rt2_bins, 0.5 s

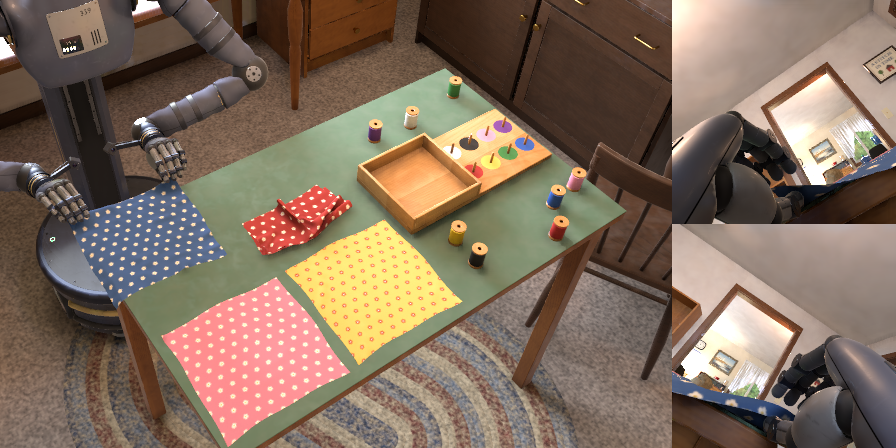R 447 -178 27, 93 15 -34, 33 5 94, 17, tips 15 31 124, 21 63 125, 4 63 125, -12 61 122, -28 63 109. L 442 34 26, 94 -10 -34, -34 4 -94, 17, tips 15 -31 124, 21 -62 125, 4 -64 125, -12 -61 122, -28 -63 109. Base. Camera 1659 -393 1310, -52 40 -75, 57 82 4

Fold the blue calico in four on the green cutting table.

0 129 128 124 128 128 128 253 128 133 128 128 122 128 128 122 128 128 121 128 128 122 128 133 129 124 128 128 128 241 128 125 128 128 133 128 128 133 128 128 134 128 128 134 128 128 128 128
